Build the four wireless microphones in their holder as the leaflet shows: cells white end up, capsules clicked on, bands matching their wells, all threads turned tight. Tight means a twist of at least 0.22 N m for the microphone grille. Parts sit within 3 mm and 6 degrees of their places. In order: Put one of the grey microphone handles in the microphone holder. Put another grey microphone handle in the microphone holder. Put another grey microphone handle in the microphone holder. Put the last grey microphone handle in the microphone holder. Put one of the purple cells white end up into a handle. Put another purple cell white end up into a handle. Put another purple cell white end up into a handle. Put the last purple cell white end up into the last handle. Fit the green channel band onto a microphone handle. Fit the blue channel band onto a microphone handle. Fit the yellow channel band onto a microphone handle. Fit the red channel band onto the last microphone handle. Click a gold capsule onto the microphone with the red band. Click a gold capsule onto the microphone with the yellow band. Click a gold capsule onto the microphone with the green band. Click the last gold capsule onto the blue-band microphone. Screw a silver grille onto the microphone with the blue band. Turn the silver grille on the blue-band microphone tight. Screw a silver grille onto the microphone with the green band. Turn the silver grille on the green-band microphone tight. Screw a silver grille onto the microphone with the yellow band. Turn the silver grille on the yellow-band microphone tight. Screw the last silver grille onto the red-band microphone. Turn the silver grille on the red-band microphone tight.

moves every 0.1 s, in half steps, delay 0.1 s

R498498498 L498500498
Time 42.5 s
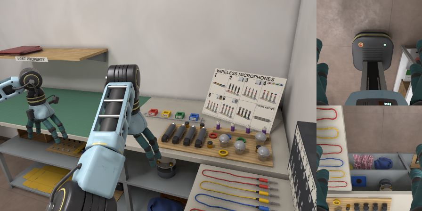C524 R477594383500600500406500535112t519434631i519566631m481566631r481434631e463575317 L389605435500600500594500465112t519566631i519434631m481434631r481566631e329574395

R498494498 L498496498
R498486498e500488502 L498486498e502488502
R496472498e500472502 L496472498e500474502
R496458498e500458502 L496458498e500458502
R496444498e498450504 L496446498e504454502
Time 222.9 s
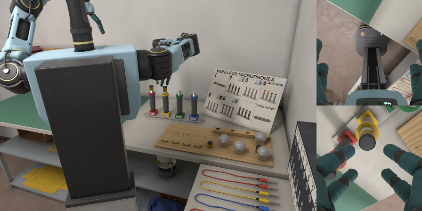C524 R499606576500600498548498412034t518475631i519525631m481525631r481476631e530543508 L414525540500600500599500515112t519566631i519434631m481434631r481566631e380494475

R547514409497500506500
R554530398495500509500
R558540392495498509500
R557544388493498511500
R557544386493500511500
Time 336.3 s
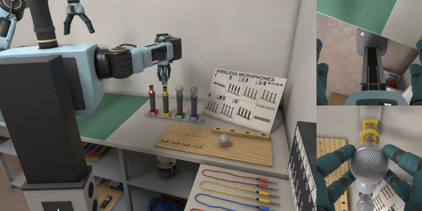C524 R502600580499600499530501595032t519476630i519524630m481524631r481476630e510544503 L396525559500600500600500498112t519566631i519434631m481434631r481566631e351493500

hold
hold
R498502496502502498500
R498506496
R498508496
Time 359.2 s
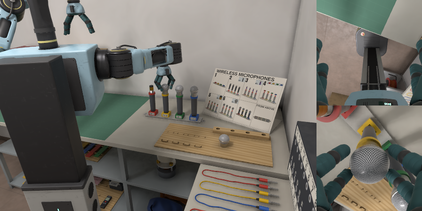C524 R502615580501600500585499553045t519469630i519531631m481530631r481469631e510549503 L396525559500600500600500498112t519566631i519434631m481434631r481566631e351493500

R500498498500380500500t500505500i500494500m500495500r500506500
R500498496500412500500t500501500i500498500m500499500r500502500
R498498496500448500500t500505500i500491499m500492499r500509499
R498498496500478500500t500504500i500495500m500496500r500505500
Rr500505500
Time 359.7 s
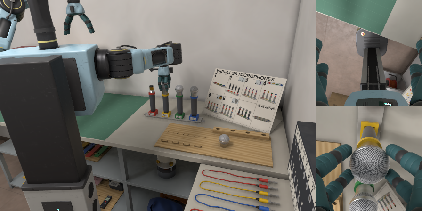C524 R502615580500600500523500597039t519472631i519527631m481528631r481472631e510550503 L396525559500600500600500498112t519566631i519434631m481434631r481566631e351493500

R498498498t500499500i500499500m500501500r500501500
Rt500504499i500491498m500492498r500508498
Rt500509498i500483495m500484496r500516495
R498498496500506500500t500512497i500480494m500481495r500520494
R498498496500542498500t500510498i500483495m500485496r500518495
R498498496500584498500i500485495m500487496r500516495
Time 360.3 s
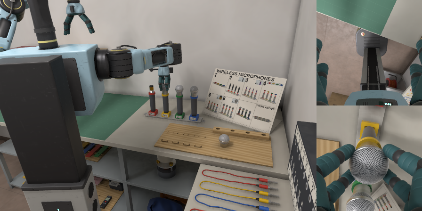C524 R502615580500600500520500598032t519475630i519524631m481523630r481475631e510550503 L396525559500600500600500498112t519566631i519434631m481434631r481566631e351493500

R498498498500614500500t499508498i500486496r500515496
R498498498502624500500m500488497r500514496
R498498498502626500500t499507498i500487496e496494502
R498498496500626500500t500507498
R498498496500626500500m500488497r500513496
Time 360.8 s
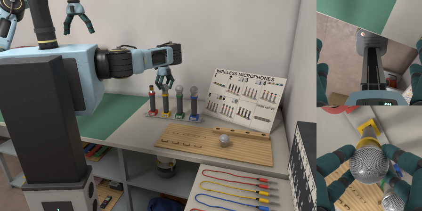C524 R502615580501600500584499554032t519476630i519524631m481524631r481475631e510550503 L396525559500600500600500498112t519566631i519434631m481434631r481566631e351493500

R496498498500626500500
R496498498500626500500
R498498498500626500500m500489497
R498498496500626500500
R498498496500624500500
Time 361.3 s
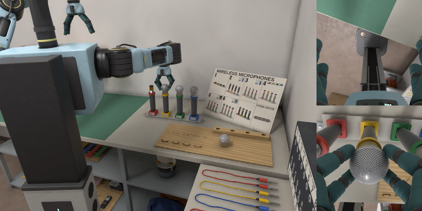C524 R502615580500600499592500460033t519476630i519524631m481524631r481475631e510550504 L396525559500600500600500498112t519566631i519434631m481434631r481566631e351492500

R498498496500606500500
R498498498500586500500
R498498498500570500500
R496498498500564500500
R498498496500564500500
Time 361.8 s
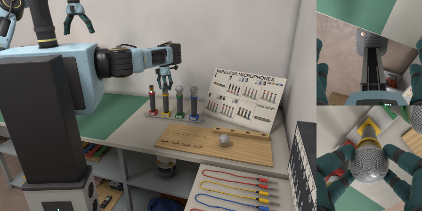C524 R502615580500600499537500407033t519476630i519524631m481524631r481475631e510550504 L396525559500600500600500498112t519566631i519434631m481434631r481566631e351492500

R498498496500564500500
R498498496500564500500
R498498498500564500500e495494509
R498498498500564500500
R498498498500564500500
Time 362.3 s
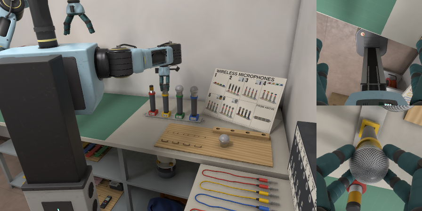C524 R502615580499600499488499401033t519476630i519524631m481524631r481476631e510550504 L396525559500600500600500498112t519566631i519434631m481434631r481566631e351492500

R498498498500564500500i500488497r500512497
R498498496500564500500
R498498496500566500500
R498498496500564500500
R498498498500486500500
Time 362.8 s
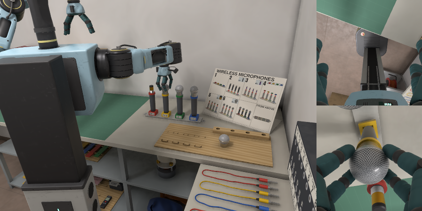C524 R502615580499600500442499418033t519475630i519524631m481524631r481476631e510549504 L396525559500600500600500498112t519566631i519434631m481434631r481566631e351493500

hold
hold
hold
R498498496
Rt500505499i500493498m500492498r500508498
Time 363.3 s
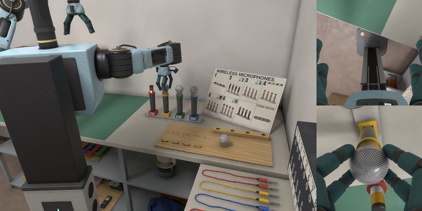C524 R502615580499600500448499415033t519475630i519524631m481525631r481476631e510549504 L396525559500600500600500498112t519566631i519434631m481434631r481566631e351493500

Rt500501500i500498500m500498500r500502500
Rt500498500i500502500m500502500r500498500
Rt500496500i500503500m500504500r500496500
Rt500494500i500507500m500506500r500493500
Rt499494500i500508500m500506500r500493500
Rt499496500i500506500r500495500
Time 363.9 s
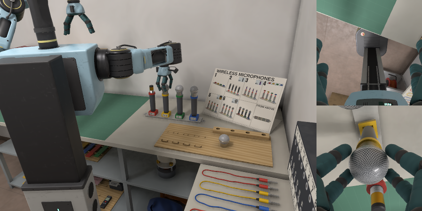C524 R502615580499600500448499415043t519470630i519529631m481529631r481471631e510549504 L396525559500600500600500498112t519566631i519434631m481434631r481566631e351493500

Ri500503500
hold
R498496498t500500501
R498490498
R498474498
R498458496
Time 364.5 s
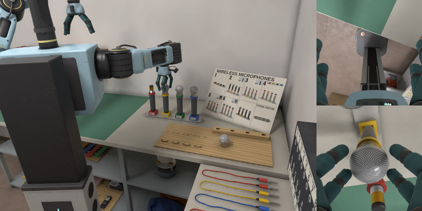C524 R502615580499600500448499415049t518467631i519533631m481532631r481467631e510549504 L396525559500600500600500498112t519566631i519434631m481434631r481566631e351493500

R501442492500498500500
R508436481500492500500
R522438462500482500500
R537448442500472500500
R549462427500462500500
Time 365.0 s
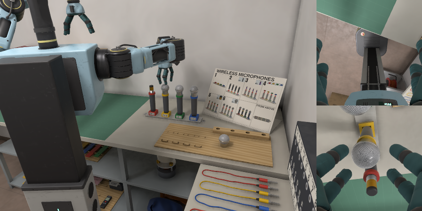C524 R505602576499600500454500411049t518467631i519533631m481532631r481467631e513545500 L396525559500600500600500498112t519566631i519434631m481434631r481566631e351493500

R556478418500458500500
R558492416498456500500
R558504416498456498500
R556516416498456498500
R556524416498456500500
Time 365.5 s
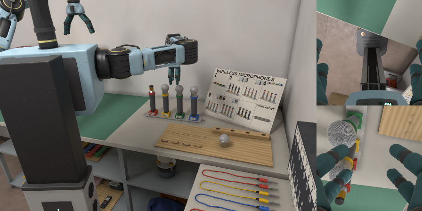C524 R518600558500600500484500401049t518467631i519533631m481532631r481467631e524544483 L396525559500600500600500498112t519566631i519434631m481434631r481566631e351493501

R556530416498456500500
R556534416500456500500
R556538418500456500500
R556540418500456500500
R554540418500456500500
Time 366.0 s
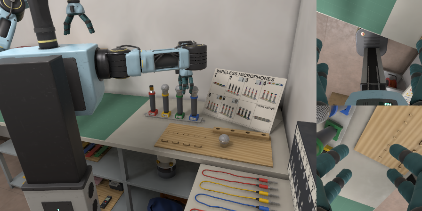C524 R531607540500600500519500402049t518467631i519533631m481532631r481467631e530546465 L396525559500600500600500498112t519566631i519434631m481434631r481566631e351493501

R554540418500456500500t500499500m500501500
R556538418500456500500
R556540418498456498500
R556540418500456498500e495504444 Le504502500
R554540418500456498500e493506446
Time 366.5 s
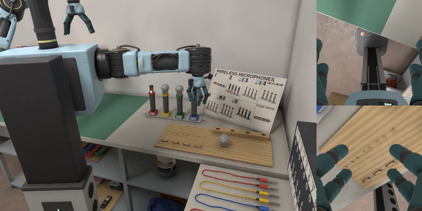C524 R544617523500600500551500414050t518467631i519533631m481533631r481467631e531546450 L396525559500600500600500498112t519566631i519434631m481434631r481566631e351493501

R554540420500456500500
R554540418500456500500
R554540418500456500500
R554538418500456500500i500501500r500499500
R554540420500458498500
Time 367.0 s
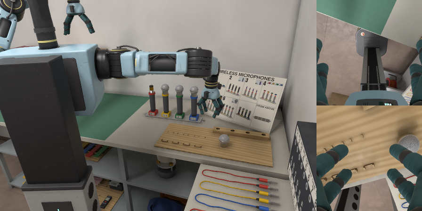C524 R557626505499600500577501436050t518467631i519533631m481533631r481467631e529546438 L396525559500600500600500498112t519566631i519434631m481434631r481566631e351493501

R553540424500460498500e492506481
R547544431500462498500
R540544440500468500500
R528542457500478500500
R516534474500486498500
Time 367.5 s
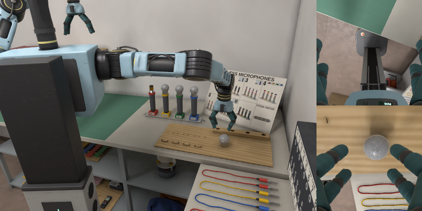C524 R568636490499600500592501461051t518467631i519533631m481533631r481467631e528547434 L396525559500600500600500498112t519566631i519434631m481434631r481566631e352494501

R505520487
R499508494
hold
hold
R498512500502500500500
R498526500
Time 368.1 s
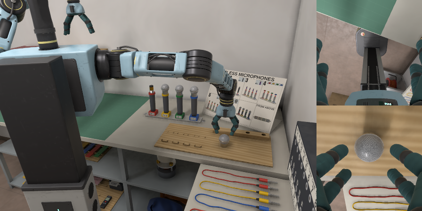C524 R569640487500600500594500465051t518467631i519533631m481533631r481467631e528547435 L396525559500600500600500498112t519566631i519434631m481434631r481566631e352494501

R498540500
R498546500
R498544500
R498536498
R498522498
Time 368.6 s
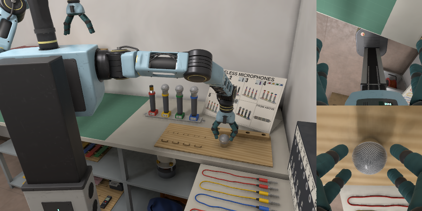C524 R570649488500600500594501465051t518467631i519533631m481533631r481467631e529549440 L396525559500600500600500498112t519566631i519434631m481434631r481566631e352494501

hold
R498502498
hold
hold
R498498498t500506500i500494500m500494500r500506500
Rt500512500i500488500m500488500r500512500
